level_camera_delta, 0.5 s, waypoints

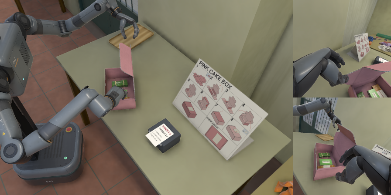R -155 932 756, -7 93 36, 53 -27 81, 34, tips 17 21 123, 26 72 125, 6 72 125, -15 72 121. L -95 862 1152, 7 71 -70, -100 1 -9, 33, tips 17 -22 123, 26 -72 125, 6 -72 124, -15 -72 121. Base. Camera 1107, 0 77 63, 100 0 0

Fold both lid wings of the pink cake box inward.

R520469480512529528501t500500500i500500501m500500500r500500500 L499499500501500500500t500500500i500501500m500500500r500500500 B500500500
